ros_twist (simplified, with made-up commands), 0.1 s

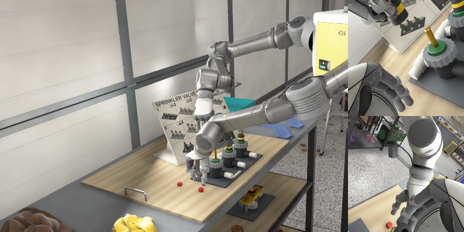R 598 -140 195, 0 0 -100, 59 81 1, 20, tips 15 30 134, 26 66 136, 7 65 136, -11 47 60. L 670 -70 63, 0 0 -100, -9 100 0, 33, tips 15 -26 134, 25 -75 135, 7 -76 136, -11 -43 71. Base. Camera 1190 1162 741, -32 -90 -30, -93 35 -7

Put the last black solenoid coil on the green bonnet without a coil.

right_twist: {linear: {x: -0.046, y: 0.008, z: -0.048}, angular: {x: 0.00, y: -0.01, z: 0.13}}
right_gripper: {position: 0.005}
right_thumb: {thumb_x: 0.000, thumb_y: 0.000, thumb_z: 0.000}
right_index: {index_x: 0.000, index_y: 0.000, index_z: 0.000}
right_middle: {middle_x: 0.000, middle_y: 0.000, middle_z: 0.000}
right_ring: {ring_x: 0.000, ring_y: 0.000, ring_z: 0.000}
left_twist: {linear: {x: 0.000, y: 0.000, z: 0.000}, angular: {x: 0.00, y: 0.00, z: 0.00}}
left_gripper: {position: 0.033}
left_thumb: {thumb_x: 0.000, thumb_y: 0.000, thumb_z: 0.000}
left_index: {index_x: 0.000, index_y: 0.000, index_z: 0.000}
left_middle: {middle_x: 0.000, middle_y: 0.000, middle_z: 0.000}
left_ring: {ring_x: 0.000, ring_y: 0.000, ring_z: 0.000}
cmd_vel: {linear: {x: 0.000, y: 0.000}, angular: {z: 0.00}}
